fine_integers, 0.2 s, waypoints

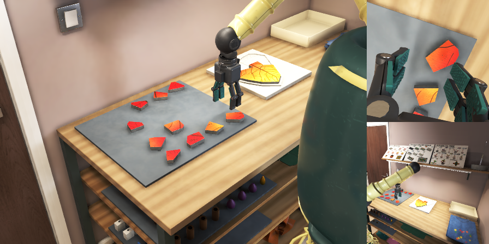R 599 -128 87, -1 0 -100, -100 4 1, 70. Base. Camera -217 861 855, 60 -57 -56, -70 -71 -3
59924,-12809,8667,21696,-22568,-145,6988,0,0,0

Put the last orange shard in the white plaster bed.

58550,-7562,8146,24786,-19279,-220,6990,-5,0,-3
